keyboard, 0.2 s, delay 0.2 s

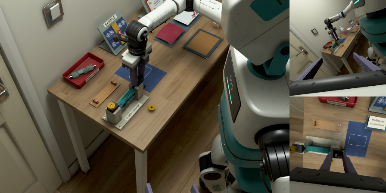R -30 1034 888, 0 100 0, 58 0 82, 37. L 74 897 364, -21 37 90, 95 30 10, 128. Base. Camera 1956, 0 79 61, 100 0 0

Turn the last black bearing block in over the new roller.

R> r9 x28
